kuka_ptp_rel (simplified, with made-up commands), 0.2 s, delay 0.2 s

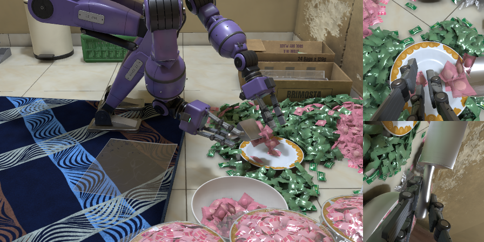R joints 46 59 -84 79 -49 -91 56, 434 -457 171, 85 -47 -24, 31 7 95, 19. L joints 77 2 -52 43 23 -21 21, 601 -287 125, 36 -58 -73, -65 -72 26, 13. Torso joints 19. Camera 276 -1444 745, 0 88 -47, 100 0 0

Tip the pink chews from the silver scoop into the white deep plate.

R: PTP_REL {A1 -0.27, A2 -0.06, A3 0.30, A4 0.09, A5 0.14, A6 0.20, A7 1.07}
R: GRIP(0.0)
L: PTP_REL {A1 -0.35, A2 1.62, A3 -1.93, A4 2.52, A5 -4.03, A6 -0.59, A7 -2.33}
L: GRIP(47.5)
